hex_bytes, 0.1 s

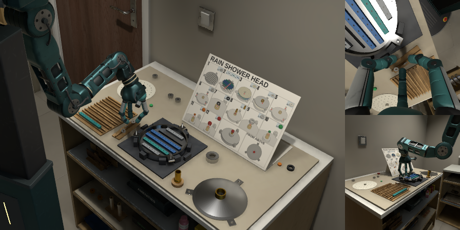R -125 1076 1369, -7 99 -8, -97 -5 26, 30, tips 0 -23 152, 20 12 153, -20 12 153. Base. Camera 1171, 2 61 79, 100 -3 0

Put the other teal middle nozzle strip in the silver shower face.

7E092D80881B7DC7F1CCC800800800800800800800800800800800800
